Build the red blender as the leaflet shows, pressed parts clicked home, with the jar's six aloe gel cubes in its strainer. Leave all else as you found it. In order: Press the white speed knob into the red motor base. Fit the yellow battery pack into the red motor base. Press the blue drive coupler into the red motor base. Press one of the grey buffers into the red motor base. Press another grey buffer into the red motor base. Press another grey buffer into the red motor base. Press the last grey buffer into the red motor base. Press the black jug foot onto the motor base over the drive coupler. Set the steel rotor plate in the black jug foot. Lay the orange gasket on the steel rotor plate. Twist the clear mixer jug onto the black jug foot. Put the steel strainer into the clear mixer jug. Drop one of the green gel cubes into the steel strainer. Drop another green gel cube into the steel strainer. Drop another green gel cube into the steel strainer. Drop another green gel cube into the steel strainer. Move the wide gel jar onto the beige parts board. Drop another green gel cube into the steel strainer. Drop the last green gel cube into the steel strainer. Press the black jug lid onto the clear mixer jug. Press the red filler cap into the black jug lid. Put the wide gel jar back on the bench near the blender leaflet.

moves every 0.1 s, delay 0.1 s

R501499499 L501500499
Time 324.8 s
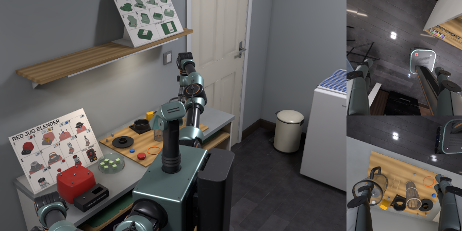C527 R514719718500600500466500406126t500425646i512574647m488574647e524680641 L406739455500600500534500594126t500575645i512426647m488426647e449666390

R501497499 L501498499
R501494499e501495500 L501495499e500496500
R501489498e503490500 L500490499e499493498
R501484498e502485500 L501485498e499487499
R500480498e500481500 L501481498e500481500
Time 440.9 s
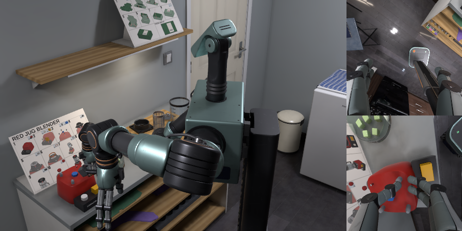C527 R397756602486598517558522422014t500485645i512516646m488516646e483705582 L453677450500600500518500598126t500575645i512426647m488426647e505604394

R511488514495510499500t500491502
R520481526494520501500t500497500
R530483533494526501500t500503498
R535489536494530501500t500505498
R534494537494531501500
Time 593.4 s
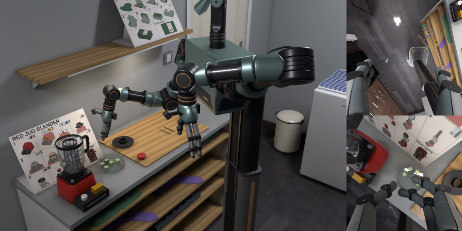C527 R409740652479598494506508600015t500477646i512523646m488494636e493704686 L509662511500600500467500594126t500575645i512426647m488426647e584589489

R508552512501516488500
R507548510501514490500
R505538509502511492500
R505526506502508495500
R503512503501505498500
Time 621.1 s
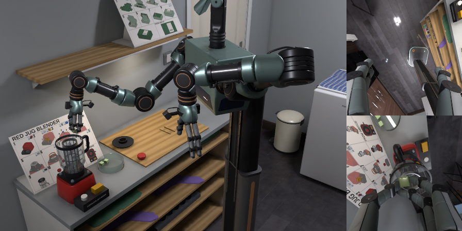C527 R381707609483598489555500417005t500484646i512517646m488494636e460680641 L509662511500600500467500594126t500575645i512426647m488426647e584589488

R489515483500498496500
R495508492
R499502499
hold
hold
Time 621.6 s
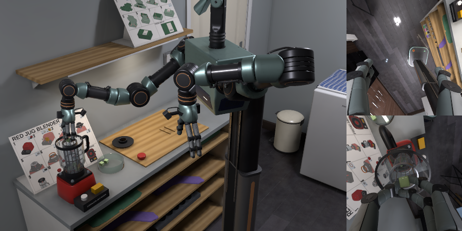C527 R378712604487598489557498418005t500484646i512517646m488494636e457675638 L509662511500600500467500594126t500575645i512426647m488426647e584589488

hold
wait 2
R501499503
hold
hold
R501500501
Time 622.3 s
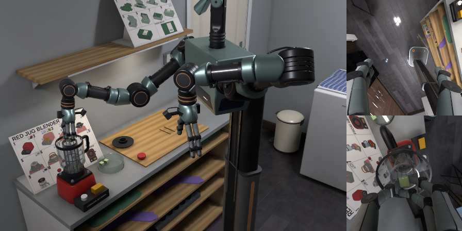C527 R378712604487598489557498418005t500484646i512517646m488494636e457675639 L509662511500600500467500594126t500575645i512426647m488426647e584589488

hold
R501499501t500498499i500502499
hold
Rt500497499i500502499
Rt500497499i500503500
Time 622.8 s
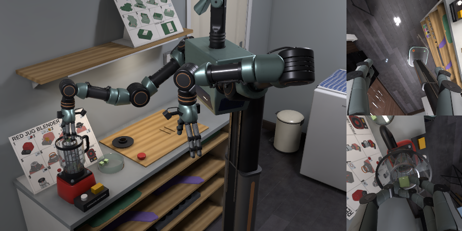C527 R378712604487598489557498418007t500482645i512519645m488494636e457675639 L509662511500600500467500594126t500575645i512426647m488426647e584589488

Rt500495500i500504501
Rt500495501i500502501
Ri500501501
Ri500501501
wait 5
R502498501
hold
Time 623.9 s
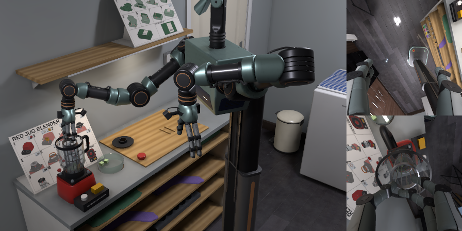C527 R378712604487598489557498418015t500476646i512523646m488494636e457675639 L509662511500600500467500594126t500575645i512426647m488426647e584589488

hold
hold
R501492502
R501486502
R500488501
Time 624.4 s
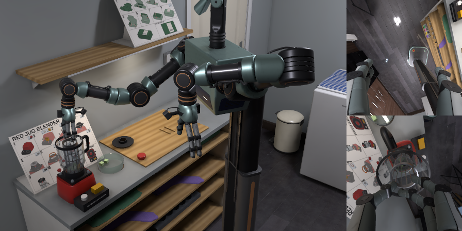C527 R378709604487598489557498418015t500476646i512523646m488494636e457675638 L509662511500600500467500594126t500575645i512426647m488426647e584589488

R501495501
hold
hold
Rt500498500i500501500m500523509
Rt500490500i500510500m500531510
Rt500482500i500517500m500537509
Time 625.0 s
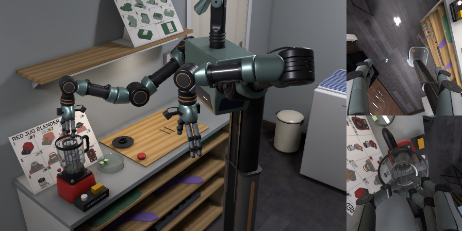C527 R378708604487598489557498418022t500475646i512523646m488504641e456674638 L509662511500600500467500594126t500575645i512426647m488426647e584589488

Rt500478500i500524500m500534504
Rt500474500i500524501m500536501
Rt500472500i500524500m500532501
Rt500472499i500529499m500529499
Rt500476496i500530494m500526495
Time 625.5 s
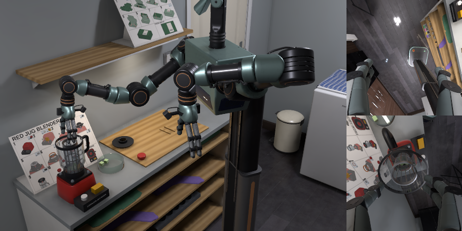C527 R378708604487598489557498418093t500443646i512553648m488553648e456674638 L509662511500600500467500594126t500575645i512426647m488426647e584589488

Rt500475489i500528489m500527489
Rt500474482i500525486m500525487
Rt500479484i500522486m500522487
Rt500487489i500515490m500516489
Rm500510493
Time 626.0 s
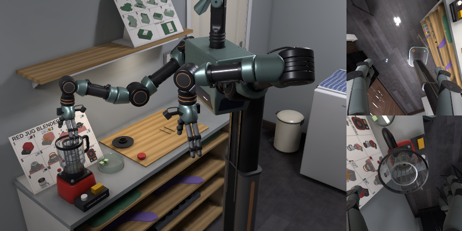C527 R378708604487598489557498418126t500404631i512595634m488592636e456674638 L509662511500600500467500594126t500575645i512426647m488426647e584589488

Rt500503503i500497501m500497501
R501495502500500501500t500512510i500487508m500487508
R501491502500500503500i500488507
R502489501500500505500t500513510i500489507m500489508
R502488501501500506500t500513508i500490506m500488508
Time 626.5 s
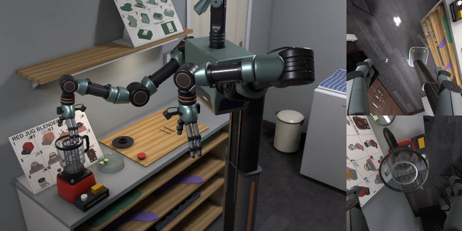C527 R378706604484598489557500418126t500409636i512590636m488589637e457676638 L509662511500600500467500594126t500575645i512426647m488426647e584589488

R502489501501501506500t500512507i500487508m500488507
R501492501501501505500t500502501i500497501m500497501
R501495501t500505502i500496502m500496501
Rt500501501i500498502m500498502
Rt500501501i500499502m500498502
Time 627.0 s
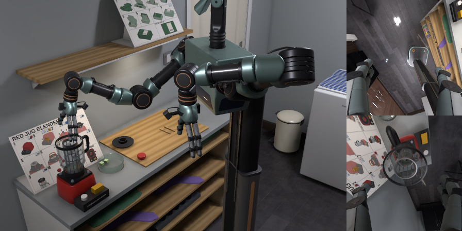C527 R378702604476597490556505417126t500420642i512581642m488579643e459677637 L509662511500600500467500594126t500575645i512426647m488426647e584589488

Rt500501501i500498502m500498502
Ri500498501m500498501 B500501500
Rt500500501i500497501 B493503501
Rt500504501i500495502m500496501 B481506502
Rt500501500i500498501m500500499 B470509502
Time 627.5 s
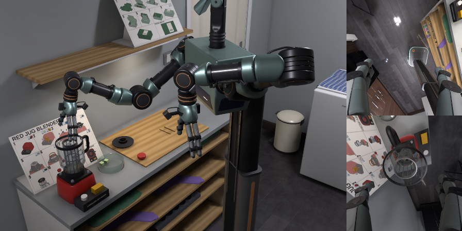C527 R378702604477597490556505417126t500422644i512578644m488576645e460677636 L509662511500600500466500594126t500575645i512426647m488426647e585589488

Rm500501500 B468510502
Ri500501500 B477507502
Rt500499500m500501500
hold
hold
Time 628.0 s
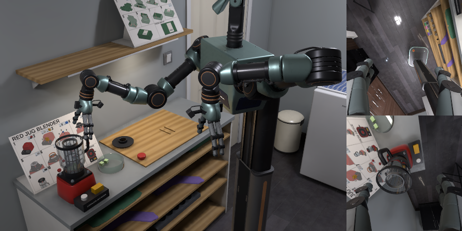C527 R396700603475596490557506418126t500423644i512577645m488576645e473677637 L528662511499600500466500594126t500575645i512426647m488426647e598588490

hold
hold
hold
hold
hold
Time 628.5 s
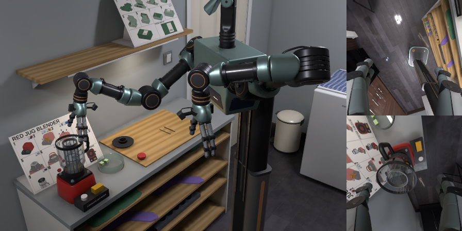C527 R390702603477597490557505418126t500423644i512577645m488576645e473678637 L522662512500600500466500594126t500575645i512426647m488426647e598590489

hold
hold
R499496509497503504500t500498499i500501499m500502499
R507486516494507510500t500490494i500510494m500510494
R515479525491512515500t500489493i500511493m500511493 L504498503
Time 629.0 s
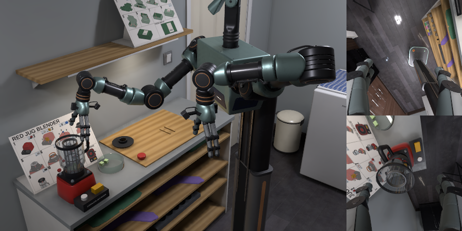C527 R391701604474596489555505417126t500422644i512577645m488577645e473679637 L522662511500600500466500594126t500575645i512426647m488426647e598589489

R519474531488515517500t500491494i500509494m500509494
R521474540485517516500
R520477545484519512500
R519486549485521504500
R519497549487521495500
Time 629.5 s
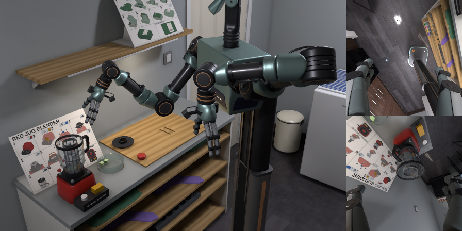C527 R401688624444580480525493403126t500411637i512587638m488588638e486697661 L524662512500600500466500594126t500575645i512426647m488426647e598589489

R518514546492520486500
R516528541495519481500
R513539532499515479500
R511546525501512478500
R509550520503511478500
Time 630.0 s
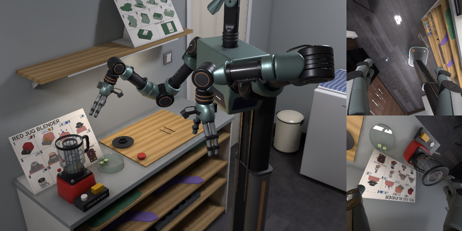C527 R408701645464592488488482402126t500411637i512588638m488588638e486695681 L523662512500600500466500594126t500575645i512426647m488426647e598589489

R507551518504510479500
R506552516504508481500
R505552514504507485500
R505554511503505489500
R504553507502503493500
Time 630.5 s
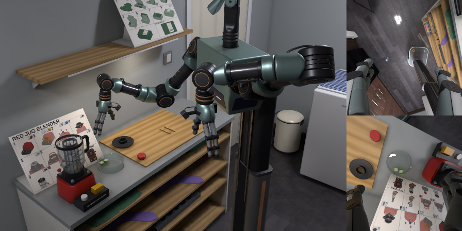C527 R412730654496600498469497405126t500411637i512588638m488588638e487696678 L523662512500600500466500594126t500575645i512426647m488426647e598589489

R503556504502502496500
R502554501
R502553501
R501548500
R501538500
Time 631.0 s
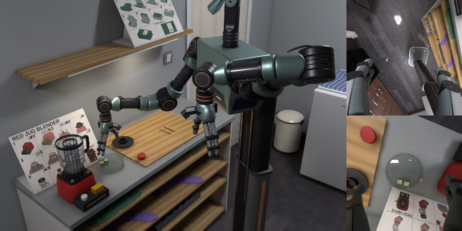C527 R413759655501600500467501406126t500411637i512588638m488588638e490699673 L523662512500600500466500594126t500575645i512426647m488426647e598589489

R501526500
R501514501
R500504501
hold
hold
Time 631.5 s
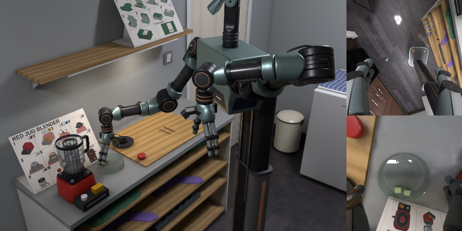C527 R413770655501600500467500406126t500411637i512588638m488588638e490699672 L523662512500600500466500594126t500575645i512426647m488426647e598589489

hold
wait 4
R501500501
R500506502
R499512502500500501500
R499516502
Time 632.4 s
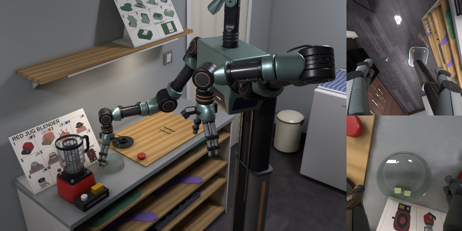C527 R413771656501600500467500406126t500411637i512588638m488588638e489699671 L523662512500600500466500594126t500575645i512426647m488426647e598589489

R500517501
R501515501
R501512500
R501506500
hold
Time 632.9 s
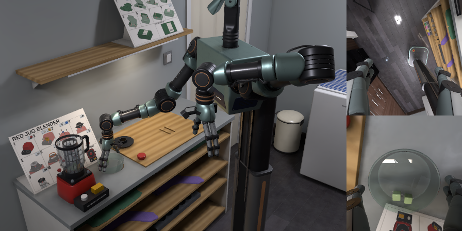C527 R412779656500600500467500406126t500411637i512588638m488588638e487698669 L523662512500600500466500594126t500575645i512426647m488426647e598589489

hold
Rt500505503i500496503m500495503
Rt500506504i500495504m500494504
R501500501i500495504
Rt500504503i500494504m500495503
R501499501t500504503i500493504m500495503
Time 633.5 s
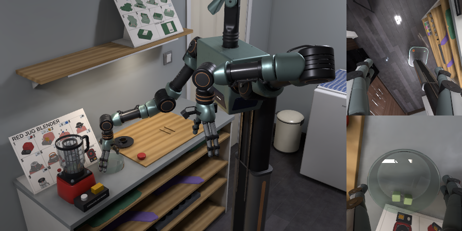C527 R412780656500600500467500406126t500416640i512584641m488583641e487698669 L523662512500600500466500594126t500575645i512426647m488426647e598589489

Rt500504503i500492504m500495503
Rt500505503i500493503m500496503
Rt500505503i500499501m500496503
Rt500500499m500495502
Rt500503501i500496502m500496502
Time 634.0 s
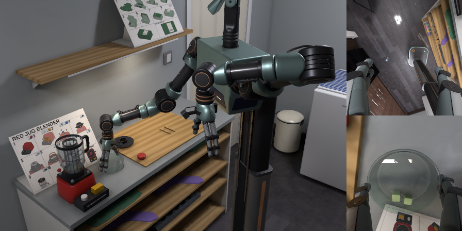C527 R412779656500600500467500406126t500420643i512577645m488578645e487698669 L523662512500600500466500594126t500575645i512426647m488426647e598589489

Rt500509504i500490504m500492503
Rt500516506i500486505m500488504
R501498501t500517506i500486504m500487504
R501493501t500519507i500484505m500486505
R501488501
R500489501
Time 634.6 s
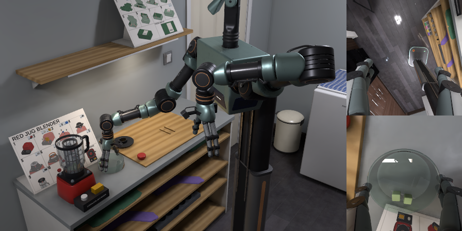C527 R412779656500600500467500406126t500422644i512575646m488575646e488698670 L523662512500600500466500594126t500575645i512426647m488426647e598589489

Rt500519506
hold
hold
hold
hold
R509493507
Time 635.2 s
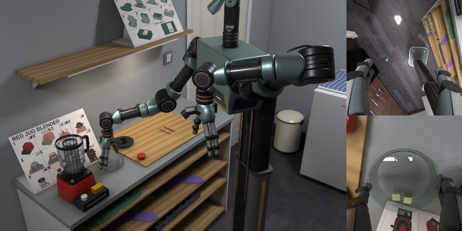C527 R412776656500600500467500406126t500422644i512575646m488575646e488698670 L523662512500600500466500594126t500575645i512426647m488426647e598589489

R518487514
R527483521
R531482523
R534484525
R535487527
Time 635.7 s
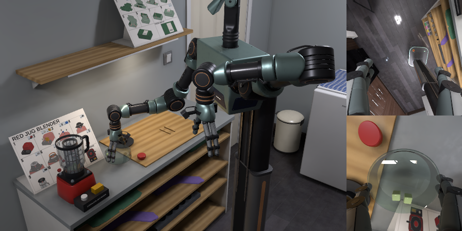C527 R426769666499600500467500406126t500422644i512575646m488575646e503703686 L523662512500600500466500594126t500575645i512426647m488426647e598589489

R534490527
R535493527
R536496527
R536498527
R536500527
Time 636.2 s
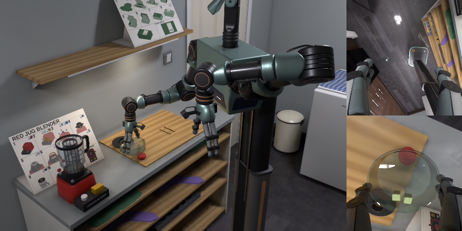C527 R444766681500600500467500406126t500422644i512575646m488575646e518697708 L523662512500600500466500594126t500575645i512426647m488426647e598588490

R536501528
R535502527
R535503527
R535506526
R533507524
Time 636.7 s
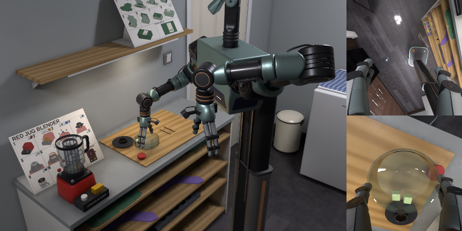C527 R460767694500600500467500406126t500422644i512575646m488575646e526683726 L523662512500600500466500594126t500575645i512426647m488426647e598588490

R525509518
R515510511
R507507506
R503502502
hold
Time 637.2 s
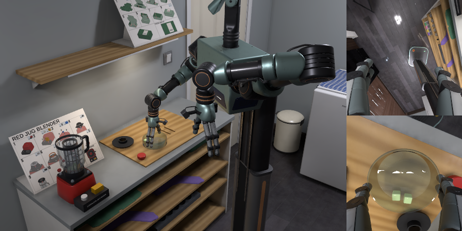C527 R469772701500600500467500406126t500422644i512575646m488575646e529673733 L523662512500600500466500594126t500575645i512426647m488426647e598588490

hold
Rt500519506m500488504
hold
hold
R500499499
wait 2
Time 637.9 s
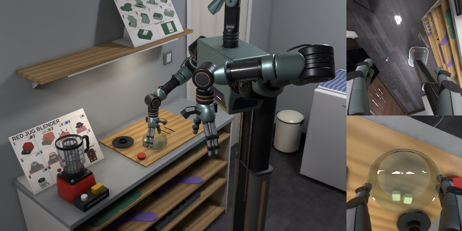C527 R469772701500600500467500406126t500422644i512575646m488576646e530673733 L523662512500600500466500594126t500575645i512426647m488426647e598588490

hold
R501504500
R502510501
R502511501
R501508500
